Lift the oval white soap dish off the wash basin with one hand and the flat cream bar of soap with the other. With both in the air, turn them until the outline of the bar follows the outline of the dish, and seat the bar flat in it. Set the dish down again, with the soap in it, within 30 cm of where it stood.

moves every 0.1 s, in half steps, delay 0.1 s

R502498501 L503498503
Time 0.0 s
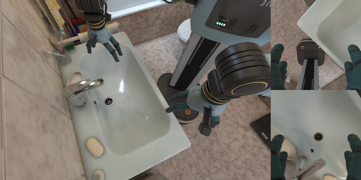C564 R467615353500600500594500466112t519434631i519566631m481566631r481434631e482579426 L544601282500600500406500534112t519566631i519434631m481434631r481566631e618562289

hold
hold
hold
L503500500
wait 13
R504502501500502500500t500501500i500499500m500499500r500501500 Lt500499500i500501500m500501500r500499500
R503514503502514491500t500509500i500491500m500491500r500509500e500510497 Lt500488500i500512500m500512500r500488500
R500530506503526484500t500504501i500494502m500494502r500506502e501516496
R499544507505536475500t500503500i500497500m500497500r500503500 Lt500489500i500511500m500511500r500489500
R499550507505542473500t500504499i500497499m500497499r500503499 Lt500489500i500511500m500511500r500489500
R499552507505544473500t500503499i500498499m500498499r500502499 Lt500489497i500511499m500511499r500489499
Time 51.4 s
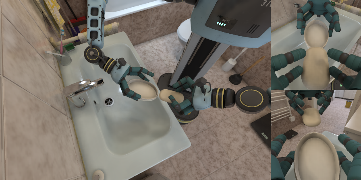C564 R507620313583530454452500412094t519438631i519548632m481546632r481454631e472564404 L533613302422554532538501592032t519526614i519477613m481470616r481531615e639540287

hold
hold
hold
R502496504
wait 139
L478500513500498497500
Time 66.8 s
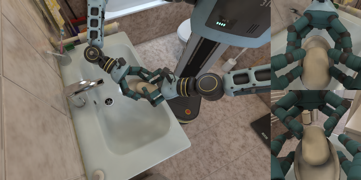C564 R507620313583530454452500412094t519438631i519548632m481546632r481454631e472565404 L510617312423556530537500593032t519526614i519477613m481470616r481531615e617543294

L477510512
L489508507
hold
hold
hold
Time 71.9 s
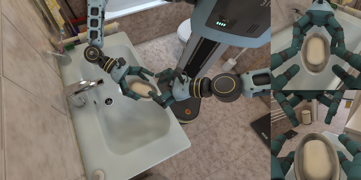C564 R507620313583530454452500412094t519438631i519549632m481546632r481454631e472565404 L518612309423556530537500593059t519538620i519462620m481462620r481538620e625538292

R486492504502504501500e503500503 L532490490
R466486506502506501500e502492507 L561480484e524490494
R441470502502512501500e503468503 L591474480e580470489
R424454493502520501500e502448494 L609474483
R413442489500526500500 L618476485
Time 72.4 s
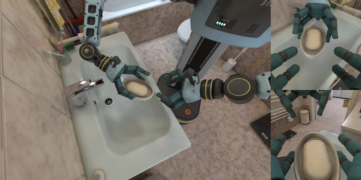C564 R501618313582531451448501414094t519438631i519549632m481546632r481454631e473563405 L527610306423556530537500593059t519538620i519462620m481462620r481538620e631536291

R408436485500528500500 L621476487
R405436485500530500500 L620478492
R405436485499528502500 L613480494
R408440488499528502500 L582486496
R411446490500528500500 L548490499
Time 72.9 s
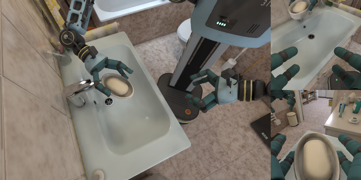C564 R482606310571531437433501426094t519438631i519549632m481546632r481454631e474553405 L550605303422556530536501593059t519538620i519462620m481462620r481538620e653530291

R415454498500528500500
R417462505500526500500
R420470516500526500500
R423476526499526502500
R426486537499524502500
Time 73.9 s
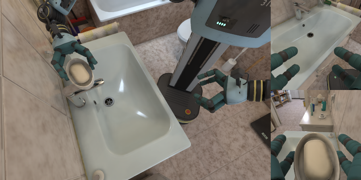C564 R449599319546531417412500452094t519438631i519549632m481546632r481454631e477546408 L553605303423556530537500593059t519538620i519462620m481462620r481538620e658528292

R439536590500522500500
R441542594502524501500
R445550592502524501500
R449554585502526501500
R456558573500528500500
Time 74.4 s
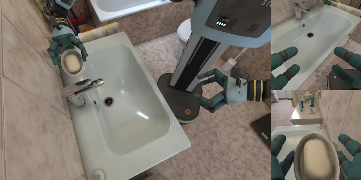C564 R436606337532531410406500467094t519438631i519549632m481546632r481454631e477546412 L554605303423556530537500593059t519538620i519462620m481462620r481538620e658528292

R462560563500530500500
R471562549499532502500
R478564539499534502500
R483566523499536502500
R491568511500536500500
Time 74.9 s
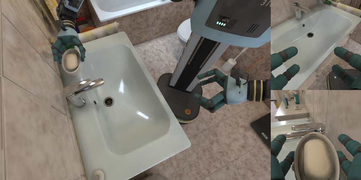C564 R429619347512530405401500487094t519438631i519549632m481546632r481454631e477550414 L554605303423556530537500593059t519538620i519462620m481462620r481538620e658528292

R498574499498540499500
R505580488498544499500
R506584481499546502500
R508586478500546500500
R504580477501540498500
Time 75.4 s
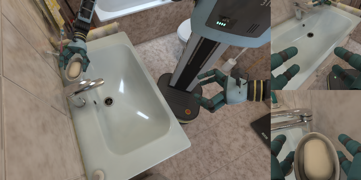C564 R427634346485528405401500516094t519438631i519549632m481546632r481454631e476555415 L554605303423556530537500593059t519538620i519462620m481462620r481538620e658528292

R498572477501534498500
R487560478503524500500
R476548479503514500500
R473538482503508500500
R473532485504504498500
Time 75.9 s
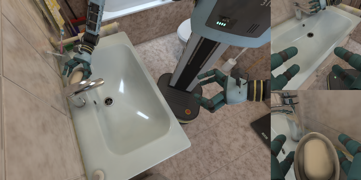C564 R424648341468529410406500534094t519438631i519549632m481546632r481454631e475565413 L554605303423556530537500593059t519538620i519462620m481462620r481538620e658528292

R482528490
R491524495
hold
hold
R502500501
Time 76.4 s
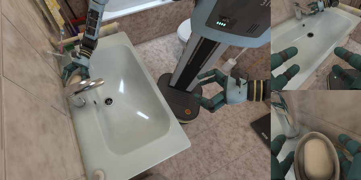C564 R421653340467531411406501535094t519438631i519549632m481546632r481454631e474571411 L554605303423556530537500593059t519538620i519462620m481462620r481538620e658528292

hold
hold
Rt500496499i500502500m500492500r500508500
Rt500499500i500501500m500497500r500503500
Rm500501500r500499500
Rt500503500i500501500m500501500r500499500
Rt500506500m500501500
Rt500506500
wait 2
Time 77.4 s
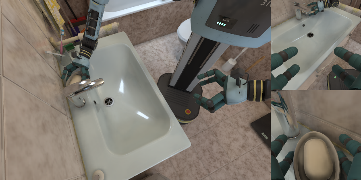C564 R421653340467531411406500535091t519442631i519550632m481548631r481451631e474572411 L554605303423556530537500593059t519538620i519462620m481462620r481538620e658528292

R502496501
R503482503
R505466507
R511452515
R520448525
R537448540i500506500m500506500r500494500
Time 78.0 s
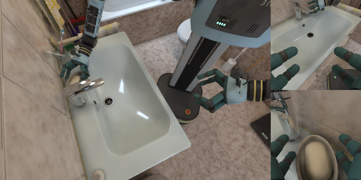C564 R421649341466531411407500535091t519443631i519550632m481548631r481451631e475568412 L553605303423556530537500593059t519538620i519462620m481462620r481538620e658528292

R550450553m500508500r500492500
R566454567m500508500
R578458575i500503500
R586460581r500498500
R586464578i500501500
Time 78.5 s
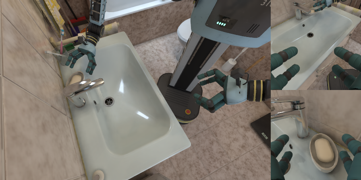C564 R433640352466531411407500536096t519443631i519556632m481556632r481444631e477554416 L554605303423556530537500593059t519538620i519462620m481462620r481538620e658528292

R564474557
Ri500501500
R515494513
hold
hold
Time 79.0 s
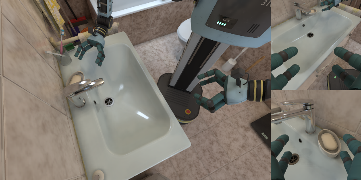C564 R442636361466531411407500535098t519443631i519557632m481557632r481443631e480545418 L554605303423556530537500593059t519538620i519462620m481462620r481538620e657528292

hold
hold
hold
hold
R503500500
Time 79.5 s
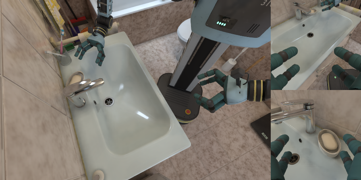C564 R442636361467531411406500535098t519443631i519558632m481557632r481443631e480545418 L554604303423556530537500593059t519538620i519462620m481462620r481538620e657528292

hold
hold
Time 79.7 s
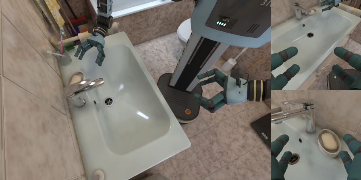C564 R442636361467531411406500535098t519443631i519558632m481557632r481443631e480545418 L554605303423556530537500593059t519538620i519462620m481462620r481538620e657528292

hold
hold
hold
hold
hold
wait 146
done
